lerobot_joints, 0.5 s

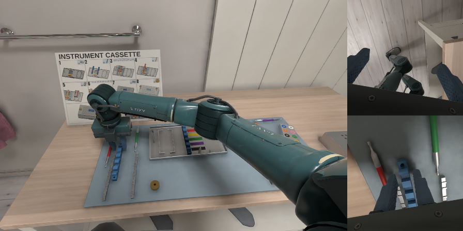R joints 71 2 -75 63 -113 93 74, 521 23 854, 0 0 -100, -27 -96 0, 26. L joints 114 101 -103 127 -87 102 -101, 287 423 982, 0 1 -100, 79 -62 0, 110. Torso joints 374. Base. Camera 109 -30 1311, 71 -27 -65, -35 -94 0
{"right_j1.pos": 71.1, "right_j2.pos": 2.3, "right_j3.pos": -75.5, "right_j4.pos": 63.2, "right_j5.pos": -112.9, "right_j6.pos": 92.9, "right_j7.pos": 73.5, "right_grip.pos": 24, "left_j1.pos": 114.0, "left_j2.pos": 101.0, "left_j3.pos": -102.5, "left_j4.pos": 127.3, "left_j5.pos": -87.4, "left_j6.pos": 101.5, "left_j7.pos": -101.2, "left_grip.pos": 100, "t1.pos": 373.9, "forward.pos": 0.0, "left.pos": 0.0, "turn_left.pos": 0.0}

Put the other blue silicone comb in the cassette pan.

{"right_j1.pos": 70.6, "right_j2.pos": 2.2, "right_j3.pos": -75.8, "right_j4.pos": 62.8, "right_j5.pos": -113.2, "right_j6.pos": 92.3, "right_j7.pos": 73.3, "right_grip.pos": 0, "left_j1.pos": 114.0, "left_j2.pos": 101.0, "left_j3.pos": -102.5, "left_j4.pos": 127.3, "left_j5.pos": -87.4, "left_j6.pos": 101.5, "left_j7.pos": -101.2, "left_grip.pos": 100, "t1.pos": 373.9, "forward.pos": -0.1, "left.pos": -0.1, "turn_left.pos": 0.0}
